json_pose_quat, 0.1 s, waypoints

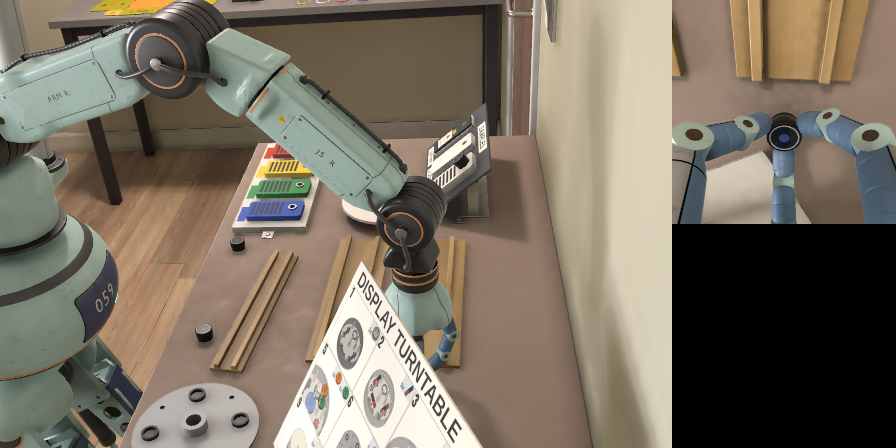R 605 -143 36, 0 0 -100, 86 -51 0, 23, tips 0 -19 146, 17 10 146, -17 10 146. Base. Camera 659 -982 803, -15 84 -53, 99 12 -10
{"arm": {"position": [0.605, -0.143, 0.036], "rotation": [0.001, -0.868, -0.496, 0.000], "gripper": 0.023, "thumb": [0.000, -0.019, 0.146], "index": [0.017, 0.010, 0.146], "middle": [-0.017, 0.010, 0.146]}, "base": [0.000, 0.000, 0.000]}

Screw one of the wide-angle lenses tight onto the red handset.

{"arm": {"position": [0.600, -0.109, 0.080], "rotation": [0.003, -0.867, -0.498, -0.002], "gripper": 0.008, "thumb": [0.000, -0.014, 0.143], "index": [0.010, 0.006, 0.142], "middle": [-0.011, 0.006, 0.144]}}
